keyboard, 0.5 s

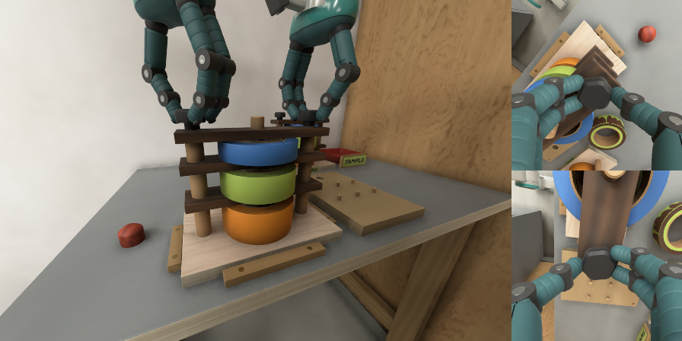R 83 -5 271, -1 100 1, -52 -1 85, 26, tips 0 -22 145, 12 22 146, -12 22 147. L -79 -4 214, 3 100 1, -89 2 46, 25, tips 0 21 145, 12 -21 146, -12 -21 146. Base. Head -25 18. Camera 1008, 0 32 95, 100 0 0

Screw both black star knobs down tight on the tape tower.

R> a2 w1 k1 e63 j1 x16 thumb 0 2 -1 index 0 -2 0 middle 0 -1 0 L> d2 f1 i1 e63 j1 x16 thumb 0 -1 0 index 0 1 0 middle 0 1 -1
